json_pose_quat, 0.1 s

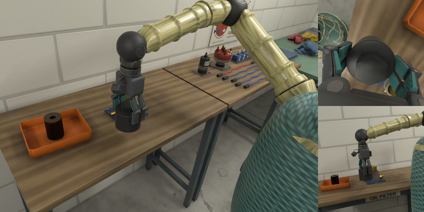R 580 161 967, 0 0 -100, 100 -7 0, 89. Camera 123 616 1428, 49 -67 -55, -76 -64 11
{"arm": {"position": [0.580, 0.161, 0.967], "rotation": [0.001, -0.730, -0.683, -0.001], "gripper": 0.089}}

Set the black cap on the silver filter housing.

{"arm": {"position": [0.585, 0.157, 1.009], "rotation": [0.001, -0.568, -0.823, -0.001], "gripper": 0.076}}
